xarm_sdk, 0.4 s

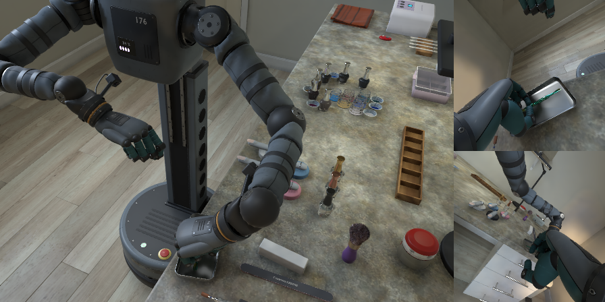R 311 148 83, 2 40 -92, 3 91 40, 7, tips 18 32 106, 18 62 108, 7 44 74, -10 41 66, -22 39 60. L 430 323 4, -7 -3 -100, -28 96 -1, 0, tips 18 -37 106, 19 -53 109, 6 -45 63, -10 -43 57, -22 -42 51. Camera 806 523 639, -70 -28 -65, -40 92 4
right.set_servo_cartesian([310.7, 148.2, 83.0, 156.3, 0.2, 178.1])
right.set_gripper_position(59)
right.move_thumb(17.7, 31.5, 106.5)
right.move_index(17.8, 62.5, 107.6)
right.move_middle(6.6, 43.8, 74.0)
right.move_ring(-9.9, 40.5, 66.1)
right.move_little(-21.7, 39.3, 59.9)
left.set_servo_cartesian([429.6, 323.3, 3.6, -179.6, -4.2, -163.5])
left.set_gripper_position(0)
left.move_thumb(17.8, -37.5, 106.5)
left.move_index(18.9, -52.8, 108.5)
left.move_middle(6.4, -45.3, 63.2)
left.move_ring(-9.7, -42.6, 56.5)
left.move_little(-21.8, -42.0, 51.0)

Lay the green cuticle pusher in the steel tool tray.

right.set_servo_cartesian([310.8, 148.4, 82.9, 156.2, 0.2, 178.1])
right.set_gripper_position(58)
right.move_thumb(17.7, 31.3, 106.3)
right.move_index(17.7, 62.2, 107.9)
right.move_middle(6.6, 43.9, 74.1)
right.move_ring(-9.9, 40.7, 65.5)
right.move_little(-21.4, 39.3, 59.5)
left.set_servo_cartesian([429.7, 323.5, 3.4, -179.6, -4.2, -163.5])
left.set_gripper_position(23)
left.move_thumb(17.8, -31.8, 107.0)
left.move_index(18.4, -59.1, 108.4)
left.move_middle(6.3, -44.8, 64.7)
left.move_ring(-9.7, -42.1, 57.5)
left.move_little(-21.4, -41.6, 51.3)
